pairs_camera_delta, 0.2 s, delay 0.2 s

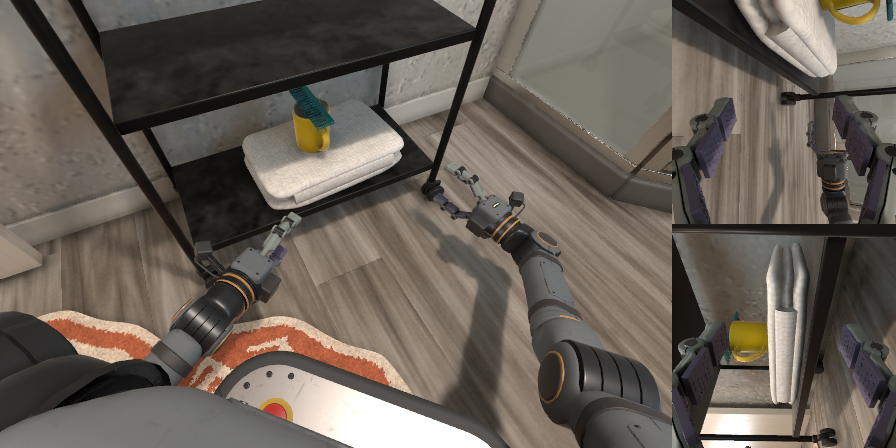R 241 -91 762, -62 -64 46, 0 58 81, 90. L -92 24 642, 39 -51 77, 35 -69 -63, 80. Head 19 54. Camera 741, 0 -59 -81

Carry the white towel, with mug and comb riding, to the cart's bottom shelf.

done
